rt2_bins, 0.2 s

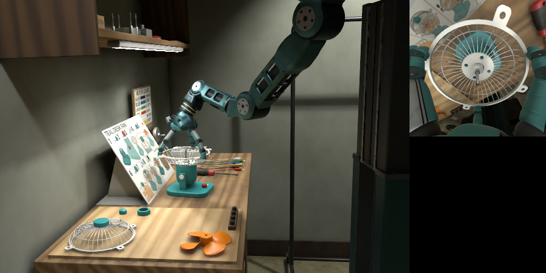R 465 -376 147, 0 0 -100, -97 -24 0, 148, tips 0 -95 145, 84 48 145, -84 48 145. Base. Camera 383 1102 495, 1 -98 -19, -100 0 -3

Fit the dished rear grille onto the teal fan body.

0 128 128 127 128 128 128 0 128 128 128 130 129 128 127 129 128 128 128 128
